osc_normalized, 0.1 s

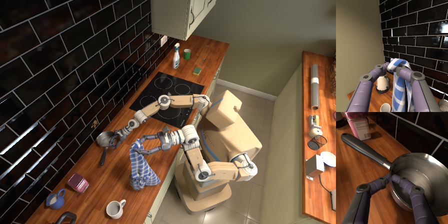R 755 -249 972, 81 15 -56, 18 -98 1, 0, tips 0 -8 146, 0 6 147. L 599 119 1475, 100 -5 2, -5 -100 -1, 0, tips 0 6 147, 0 -9 148. Camera 625 515 2165, -24 -60 -77, -94 34 3

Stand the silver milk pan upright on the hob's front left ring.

[-0.062, -0.003, -0.003, -0.006, -0.009, 0.070, 1.00, 0.000, 0.000, 0.000, 0.000, 0.000, 0.000, 0.002, 0.004, -0.001, 0.000, 0.000, 0.000, 1.00, 0.000, 0.000, 0.000, 0.000, 0.000, 0.000]
